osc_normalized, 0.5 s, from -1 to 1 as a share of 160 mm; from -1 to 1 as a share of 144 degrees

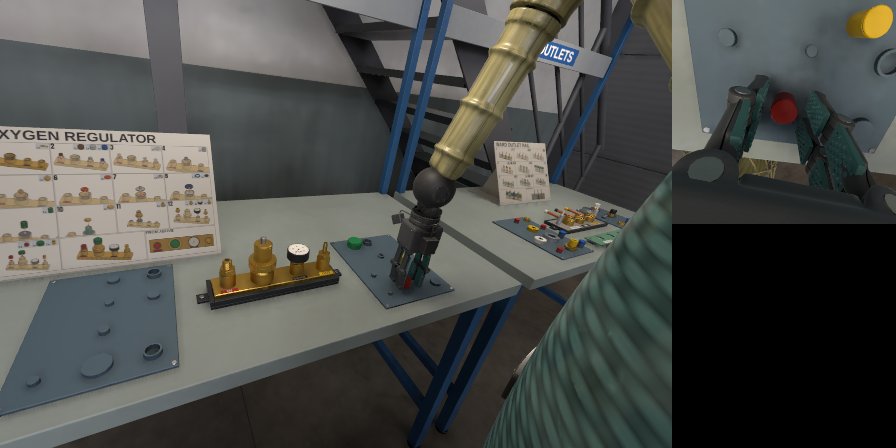R 511 -302 914, 0 1 -100, -34 -94 -1, 40. Camera 181 255 1334, 66 -60 -45, -61 -78 14

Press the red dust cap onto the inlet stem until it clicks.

[0.000, 0.001, -0.008, 0.000, 0.000, 0.000, 0.79]
